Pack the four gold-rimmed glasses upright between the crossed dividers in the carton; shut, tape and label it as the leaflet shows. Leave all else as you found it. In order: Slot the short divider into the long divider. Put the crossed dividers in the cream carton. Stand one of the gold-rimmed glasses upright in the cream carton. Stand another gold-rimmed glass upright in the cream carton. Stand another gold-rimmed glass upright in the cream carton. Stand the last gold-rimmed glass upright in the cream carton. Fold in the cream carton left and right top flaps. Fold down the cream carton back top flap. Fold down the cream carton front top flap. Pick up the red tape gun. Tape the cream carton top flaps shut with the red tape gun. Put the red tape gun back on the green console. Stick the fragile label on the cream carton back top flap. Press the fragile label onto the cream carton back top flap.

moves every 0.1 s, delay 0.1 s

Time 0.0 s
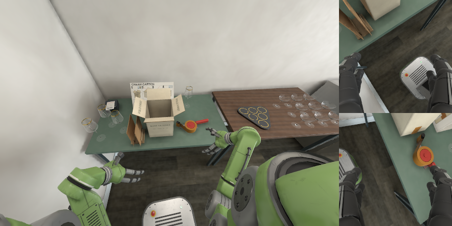C548 R561662338459583537529474592126t518426647i518574647m482574647r482426647e549639254 L450652296525586544585502448126t518574647i518426647m482426647r482574647e462640210 E490548

hold
R500497499 L500497499
R500491499e500491500 L500491499e500491500
R500482500e500483500 L500482500e500483501
R500474500e501477501 L499475500e499477502
R500472499e501476501 L499473499e499477503
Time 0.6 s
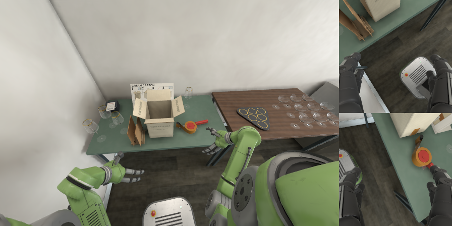C548 R561662338459583537530474592126t518426647i518574647m482574647r482426647e549640254 L450652296525586544585502448126t518574647i518426647m482426647r482574647e462641210 E490548

R499473499e500475500 L499474499e500476501
R499476499e500476500 L500476499e500476500
R500479499e500477500 L500478499e500477499
R500484500e499480499 L500484500e502478497
R500492500e499488499 L500492500
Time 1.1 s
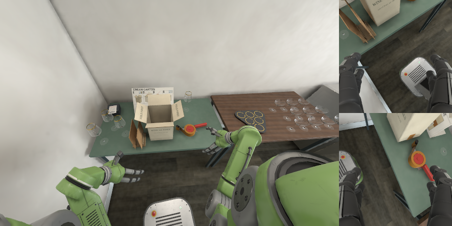C548 R561661338459583537529474592126t518426647i518574647m482574647r482426647e549640255 L450651295525586544585502448126t518574647i518426647m482426647r482574647e461641211 E490548

hold
hold
hold
hold
L499501501501502503500t500497500i500503500m500503500r500497500
L498504505501505507500t500492500i500509500m500509500r500491500
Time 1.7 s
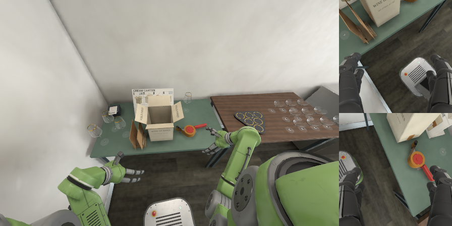C548 R561662338459583537529474592126t518426647i518574647m482574647r482426647e549639254 L450652296525586544585502448126t518574647i518426647m482426647r482574647e462640210 E490548

L497508510502511513500t500488500i500512500m500512500r500488500
L496512516503516519500t500489500i500511500m500511500r500489500
L495517523504521526500t500492500i500511500m500511500r500489500
L494520528505525532500t500494500i500511500m500511500r500489500
L495521531505527536500t500495500i500511500m500511500r500489500
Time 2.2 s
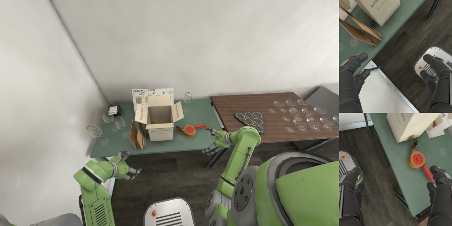C548 R561662338459583537529474592126t518426647i518574647m482574647r482426647e549639254 L447659304508590543563529428100t518559647i518443647m482443647r482557647e453642212 E490548

L496521532506528537500t500495500i500504500m500504500r500496500
L497520532506528538500t500493500i500504500m500504500r500496500
L498519531506528539500t500492500i500503500m500503500r500497500
L499517530505527539500t500495500i500514499m500514499r500486499
L500516528505527539500t500502500i500501500m500501500r500499500
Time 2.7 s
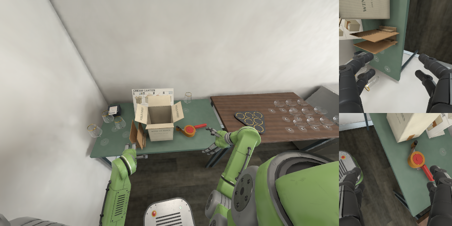C548 R561662338459583537529474592126t518426647i518574647m482574647r482426647e549639254 L445668319477581554501555417083t518550647i518451647m482451647r482549647e447644214 E490548

L501514525505527539500t500499500i500499500m500499500r500501500
L502513523504527539500
L502513519504526540500
L503513517503525540500
L504512514502525541500
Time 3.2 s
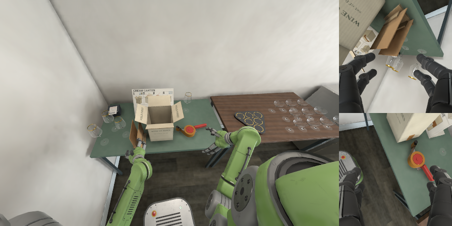C548 R561662338459583537529474592126t518426647i518574647m482574647r482426647e549639254 L445675333460554574431535437078t518547647i518453647m482453647r482547647e443646215 E490548

L505511512502525541500
L506512509501524541500
L507512507500523541500
L508512506499522542500
L510511506498522542500
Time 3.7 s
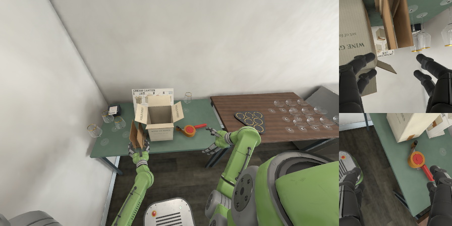C548 R561662338459583537529474592126t518426647i518574647m482574647r482426647e549639254 L449680340469523592408466478078t518547647i518453647m482453647r482547647e442646212 E490548

L512510507498522542500
L513510508497521542500
L515510511496520542500
L517510514496520542500
L518512516495521542500
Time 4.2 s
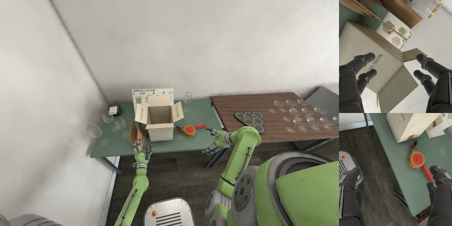C548 R561662338459583537529474592126t518426647i518574647m482574647r482426647e549639254 L456685345491514599448415507078t518547647i518453647m482453647r482547647e445647214 E490548

L519513517495520540500
L516513515494516533500
L512510512495513526500
L510509509495511522500
L510510509495511522500
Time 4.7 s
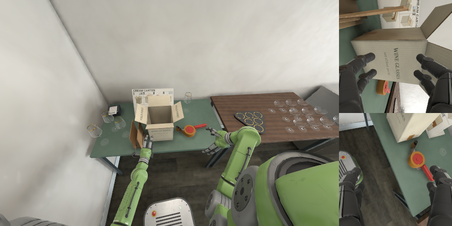C548 R561662338459583537529474592126t518426647i518574647m482574647r482426647e549639254 L465692352510523597513403522078t518547647i518453647m482453647r482547647e448649221 E490548

L512513510493512526500
L513516512492513529500
L513519513490515533500
L513522513488517538500
L511522512487517541500
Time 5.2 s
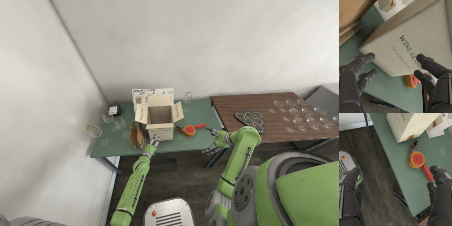C548 R561662338459583537529474592126t518426647i518574647m482574647r482426647e549639254 L471700358516542589561424524078t518547647i518453647m482453647r482547647e450647231 E490548

L509520509486516541500
L507516506487513537500
L505510503489511531500
L503505501491508523500
L502502500494505516500
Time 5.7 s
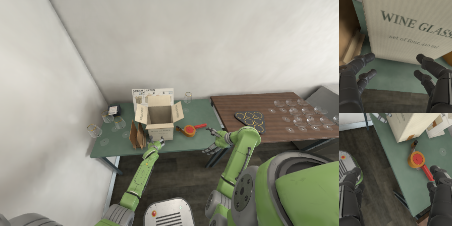C548 R561662338459584537529474592126t518426647i518574647m482574647r482426647e549639254 L475711362499568573599489512078t518547647i518453647m482453647r482547647e454645247 E490548

L501501499497502509500
hold
hold
hold
hold
hold
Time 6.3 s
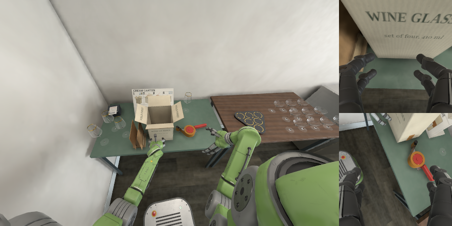C548 R561662338459583537529474592126t518426647i518574647m482574647r482426647e549639254 L475712362493571571600500509078t518547647i518453647m482453647r482547647e455645249 E490548

L500498498
hold
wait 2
L498502506500501500500
L498504513
L498506520
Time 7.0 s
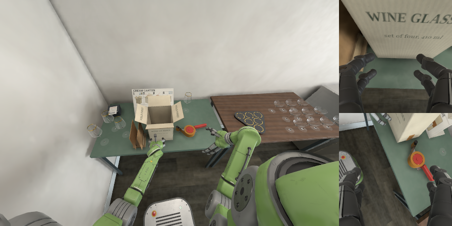C548 R561662338459583537529474592126t518426647i518574647m482574647r482426647e549639254 L475712364494571571600500508078t518547647i518453647m482453647r482547647e456644251 E490548

L498506523500501500500
L499504521
L502500517
L506499514
L508498514
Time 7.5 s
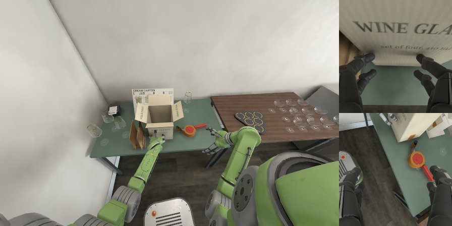C548 R561662337459583537529474592126t518426647i518574647m482574647r482426647e549639254 L475714373495571570600500507078t518547647i518453647m482453647r482547647e458642260 E490548

L508499514
L508499514
L508500512
L507499510
L503499506
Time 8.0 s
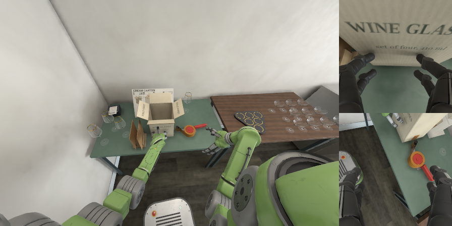C548 R561662337459583537530474592126t518426647i518574647m482574647r482426647e549639254 L479714381494571571600500507078t518547647i518453647m482453647r482547647e461639269 E490548

R499499498
L499499499
hold
L500499499
L503499501500499500500
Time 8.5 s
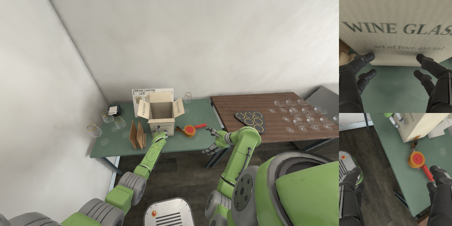C548 R561662337459583537529474592126t518426647i518574647m482574647r482426647e549639254 L480714383495571571600500507078t518547647i518453647m482453647r482547647e462638271 E490548

L507500504500497500500
L511499507500496500500
L513499508500496500500
L511499508500496500500
L509499506500497500500
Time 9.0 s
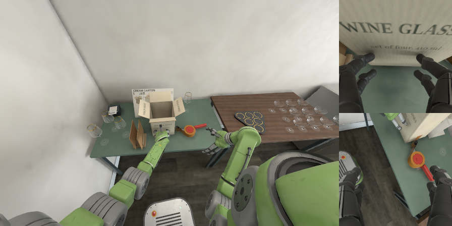C548 R561662337459583537530474592126t518426647i518574647m482574647r482426647e549639254 L484714386491571570599500513078t518547647i518453647m482453647r482547647e467634278 E490548

L505499503500498500500
hold
hold
hold
hold
Rt500503500i500498500m500498500r500502500 L500496493t500498500i500503500m500503500r500497500
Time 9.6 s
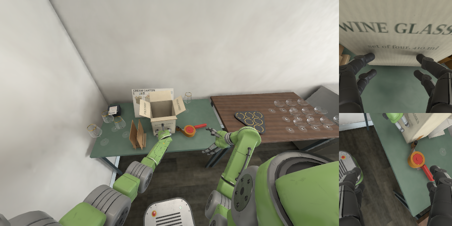C548 R561662337459583537529474592126t518426647i518574647m482574647r482426647e549639254 L486714387489571570599501515078t518547647i518453647m482453647r482547647e468633280 E490548

Rt500508500i500492500m500492500r500508500 L502494485t500492500i500508500m500508500r500492500
Rt500512500i500488500m500488500r500512500 L503490474t500489500i500512500m500512500r500488500
Rt500510500i500489500m500489500r500511500 L503485465500500499500t500489500i500512500m500512500r500488500
Rt500508500i500489500m500489500r500511500 L498480457499499498500t500489500i500512500m500512500r500488500
Rt500506500i500489500m500489500r500511500 L492474453497497497500t500488500i500512500m500512500r500488500
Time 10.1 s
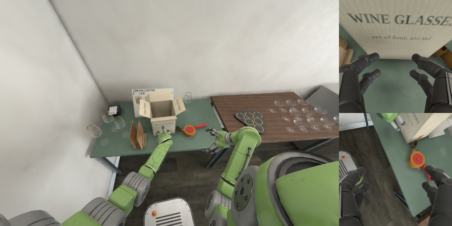C548 R561662337459583537529474592108t518438647i518562647m482562647r482438647e549639253 L487710378489571570599500515058t518537647i518463647m482463647r482537647e465639268 E490548

Rt500505500i500489500m500489500r500511500 L481467455494496496500t500488500i500512500m500512500r500488500
Rt500505500i500491500m500491500r500509500 L472462462492496496500t500491498i500513497m500513497r500487497
Rt500507500i500496500m500496500r500504500 L463459473490497497500t500498500i500502500m500502500r500498500
Rt500508500i500497500m500497500r500503500 L458457485489498498500t500496499i500504499m500505499r500495499
Rt500505500i500488499m500488499r500512499 L454457497488500498500t500487496i500516495m500517495r500483495
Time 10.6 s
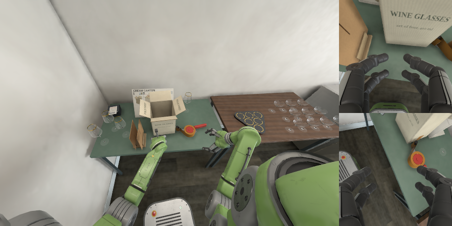C548 R561662338459583537529474592085t518447647i518548647m482548647r482452647e549639254 L477694358490578561598496520027t518522646i518479645m482480645r482520645e455642248 E490548

Rt500498500i500499500m500499500r500501500 L450460506487502499500t500500501i500500501m500499501r500501501
Rt500501500 L447465514486503500500t500504502
Ri500505500m500505500r500495500 L445471520485504500500t500508502i500491503m500490503r500510503
L443478523484505500500t500503500
L442484523483505500500
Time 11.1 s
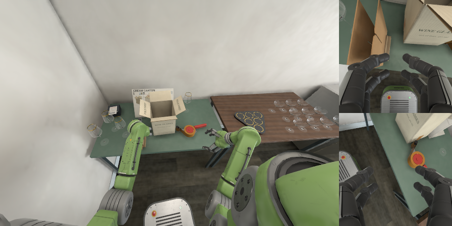C548 R561662338459583537529474592078t518452647i518546647m482546647r482454647e549639254 L453676361494590542598498517026t518521647i518480646m482479647r482521647e452635259 E490548

L445493520483505499500
L451498516485504499500
L464502509489502499500
L477501505493500499500
L490501501496500500500
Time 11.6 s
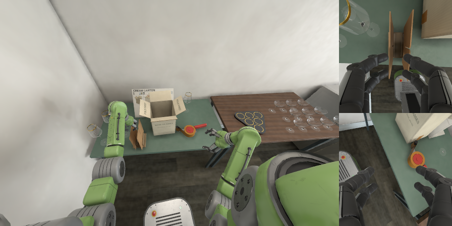C548 R561662337459584537529474592078t518453647i518547647m482547647r482453647e549639253 L428673370499599517600499510028t518522646i518478647m482478647r482522647e442621283 E490548

hold
hold
hold
hold
hold
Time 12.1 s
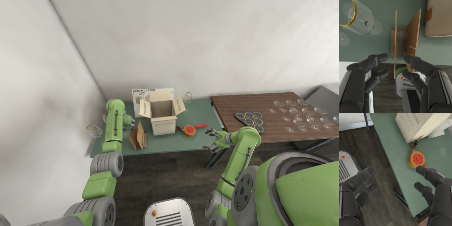C548 R561662337459583537529474592078t518453647i518547647m482547647r482453647e549639254 L425674370499599513600500510028t518522646i518478647m482478647r482522647e440619286 E490548

hold
hold
R500499498
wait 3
L499506498501500499500
L499513498
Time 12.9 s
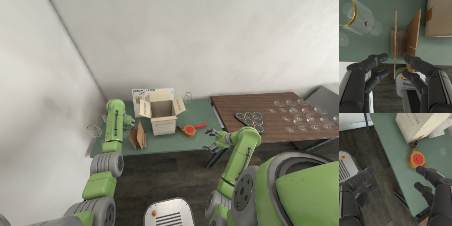C548 R561662337459583537529474592078t518453647i518547647m482547647r482453647e549639253 L425674370499599513600500510028t518522646i518478647m482478647r482522647e440619286 E490548

L499523498
L499528498500500499500
L499529498
L499525499501500499500
L500520499
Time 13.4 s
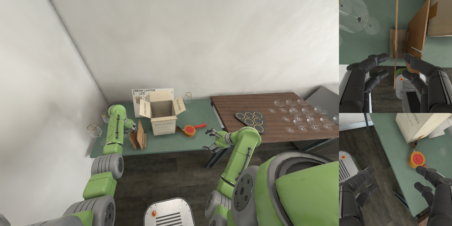C548 R561662337459583537529474592078t518453647i518547647m482547647r482453647e549639253 L425685370501599514600498510028t518522646i518478647m482478647r482522647e440622286 E490548

L500515498
hold
hold
R500499499 L500499499
hold
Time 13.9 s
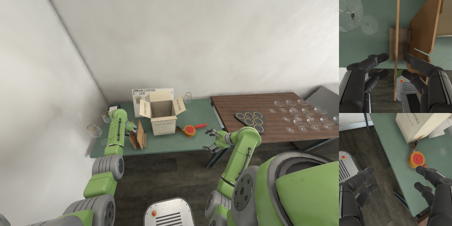C548 R561662337459583537529474592078t518453647i518547647m482547647r482453647e549639253 L425692370501599514600497510028t518522646i518478647m482478647r482522647e440623285 E490548

Lt500498500i500503500m500503500r500497500
Lt500495500i500505500m500505500r500495500
Li500505500m500505500r500495500
Lt500495500i500505500m500505500r500495500
Lt500495500i500505500m500505500r500495500
Li500505500m500505500r500495500
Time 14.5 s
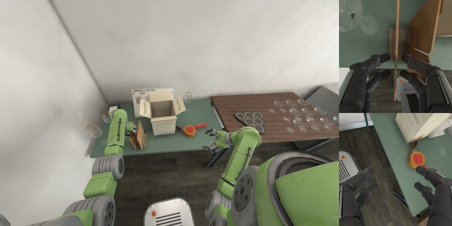C548 R561662337459583537529474592078t518453647i518547647m482547647r482453647e549639253 L425692370501599514600497510018t518517646i518483647m482483647r482517647e440624285 E490548

Lt500495500i500505500m500505500r500495500
Lt500495500i500505500m500505500r500495500
Li500505500m500505500r500495500
Lt500495500i500505500m500505500r500495500
Lt500495500i500505500m500506500r500494500
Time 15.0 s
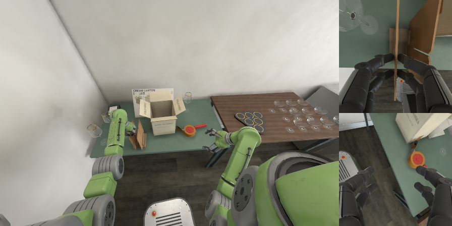C548 R561662337459583537529474592078t518453647i518547647m482547647r482453647e549639253 L425692370501599514600497510003t518510646i518490647m482490647r482510647e440624285 E490548

Lt500499500i500501499m500502499r500498499
Lt500496498i500508496m500508496r500493496
Lt500492496i500514493m500514493r500487493
L500498499t500489494i500517491m500517491r500483491
L500491499i500516492
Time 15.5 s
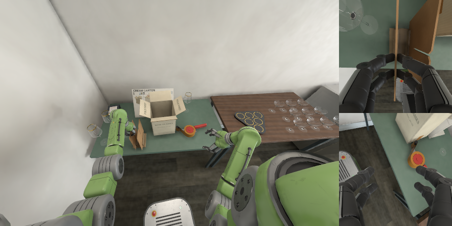C548 R561662337459583537529474592078t518453647i518547647m482547647r482453647e549639253 L425692370501599514600497510000t518507646i518493646m482493646r482507646e440624285 E490548

L500483499m500516492r500484492
L500472499e500496501
L499464498500502500500e499494502
L492456498500512500500e494490503
L483451496500523500500
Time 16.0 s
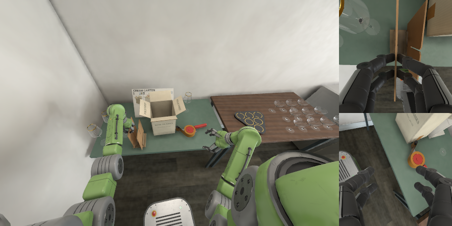C548 R561662337459583537529474592078t518453647i518547647m482547647r482453647e549639253 L425679370501599515600497507000t518507646i518493646m482493646r482507646e440622285 E490548

L472448495501531499500
L465446493501535499500
L467448495501537499500
L475451497501538500500
L490458501501538500500
